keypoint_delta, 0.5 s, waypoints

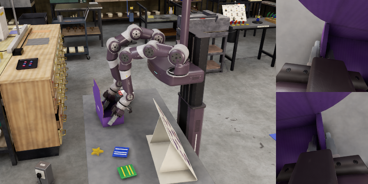R -264 997 1743, -54 83 -16, -35 -5 94, 22. L -195 996 1537, -58 78 -23, -33 3 94, 14. Base. Camera 1026, 0 45 89, 100 1 0

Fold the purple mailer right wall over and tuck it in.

R497500504494498515504499490 L503511501494495491491494499 B500500500
